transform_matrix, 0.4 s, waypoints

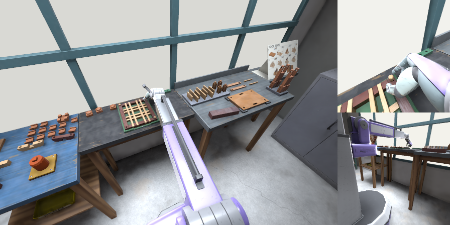R 865 -44 862, 46 54 -70, 71 -70 -7, 14, tips 14 24 122, 15 72 123, 6 35 85, -9 31 77, -18 32 68. Base. Camera 32 137 1487, 67 -30 -68, -41 -91 0
matrix: 0.527 0.714 0.462 0.865 0.468 -0.697 0.544 -0.044 0.710 -0.070 -0.701 0.862; gripper: 0.014; thumb: 0.014 0.024 0.122; index: 0.015 0.072 0.123; middle: 0.006 0.035 0.085; ring: -0.009 0.031 0.077; little: -0.018 0.032 0.068
base: 0.000 0.000 0.000

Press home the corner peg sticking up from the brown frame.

matrix: 0.532 0.711 0.461 0.865 0.471 -0.700 0.536 -0.044 0.704 -0.068 -0.707 0.878; thumb: 0.015 0.024 0.122; index: 0.015 0.070 0.123; middle: 0.006 0.036 0.087; ring: -0.009 0.031 0.078; little: -0.018 0.033 0.071
